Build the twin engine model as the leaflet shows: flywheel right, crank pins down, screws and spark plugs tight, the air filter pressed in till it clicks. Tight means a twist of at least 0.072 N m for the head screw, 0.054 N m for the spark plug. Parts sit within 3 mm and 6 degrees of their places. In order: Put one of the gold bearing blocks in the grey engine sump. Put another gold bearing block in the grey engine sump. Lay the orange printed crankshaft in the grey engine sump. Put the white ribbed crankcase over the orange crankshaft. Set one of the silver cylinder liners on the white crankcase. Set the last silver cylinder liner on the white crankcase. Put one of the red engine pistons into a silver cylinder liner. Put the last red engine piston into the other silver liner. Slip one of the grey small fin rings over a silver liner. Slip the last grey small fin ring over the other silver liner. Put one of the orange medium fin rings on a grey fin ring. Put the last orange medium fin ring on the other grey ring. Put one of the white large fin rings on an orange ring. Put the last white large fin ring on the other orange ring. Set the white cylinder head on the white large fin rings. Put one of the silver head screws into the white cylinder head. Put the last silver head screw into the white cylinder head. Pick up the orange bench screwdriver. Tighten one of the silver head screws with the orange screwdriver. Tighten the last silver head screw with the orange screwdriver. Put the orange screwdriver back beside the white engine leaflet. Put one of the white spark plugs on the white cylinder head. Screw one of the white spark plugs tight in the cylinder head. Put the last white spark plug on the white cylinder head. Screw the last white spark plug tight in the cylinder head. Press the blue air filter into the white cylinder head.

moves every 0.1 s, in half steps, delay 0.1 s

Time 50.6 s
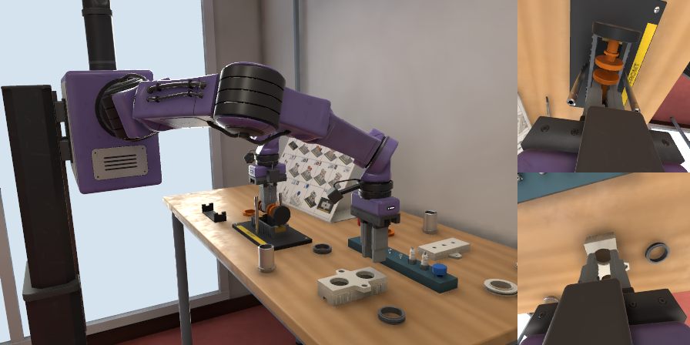C511 R555589456500600500541500409021e497505402 L503591544500600500410500457011e447508601

hold
hold
hold
hold
L500502500
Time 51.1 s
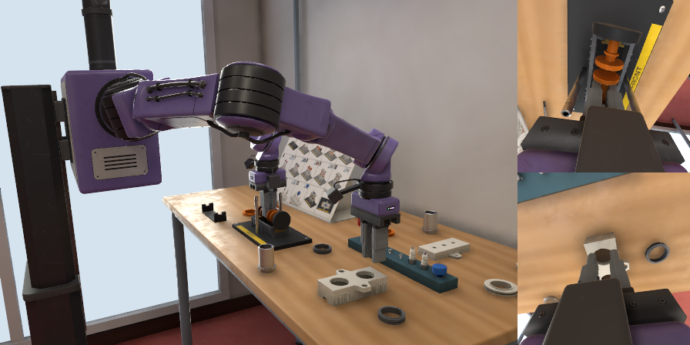C511 R555589456500600500541500409021e497505402 L503592544500600500410500456011e447509601

L499504498499500503500
L500508496498500504500
L500510493496500505500
L501512495
L501512497
